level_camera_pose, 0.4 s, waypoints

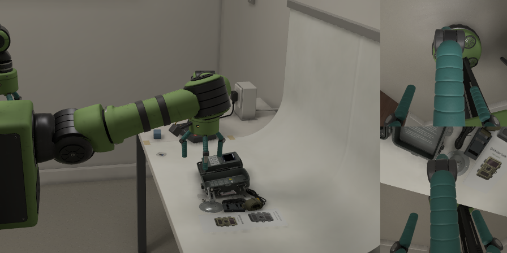R 49 630 1433, 1 100 1, 90 0 -43, 102. L -485 516 1400, 0 100 0, 98 0 21, 102. Camera 1512, 1 34 94, 100 -2 0
R512657608501600501590500457102 L379629600500600500598500521102

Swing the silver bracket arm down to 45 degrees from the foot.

R511654607500600500590500457102
